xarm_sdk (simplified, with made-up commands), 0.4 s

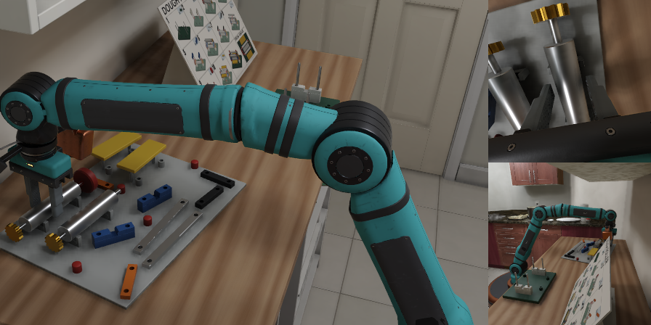R 858 246 46, 0 0 -100, 100 2 0, 44. Camera 91 934 807, 38 -74 -55, -87 -49 6
arm.set_servo_cartesian([858.1, 246.0, 46.2, -180.0, 0.1, 91.2])
arm.set_gripper_position(337)

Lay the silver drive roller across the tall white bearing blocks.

arm.set_servo_cartesian([858.1, 245.9, 42.7, -180.0, 0.1, 91.2])
arm.set_gripper_position(52)
